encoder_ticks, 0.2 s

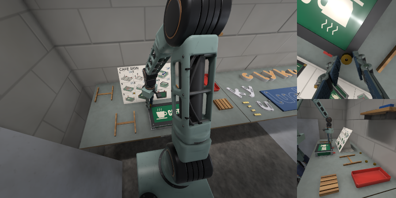R joints 0 27 8 120 -7 34 146, 437 48 88, 0 0 -100, -74 68 0, 33. Torso joints 379. Base. Head -8 50. Camera -4 124 691, 63 -9 -77, -15 -99 0
2048,2351,2140,3417,1970,2431,3705,33,379,0,0,2048,1952,2622

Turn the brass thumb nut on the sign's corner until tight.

2115,2358,2214,3413,1919,2441,3434,33,379,0,0,2048,1952,2621
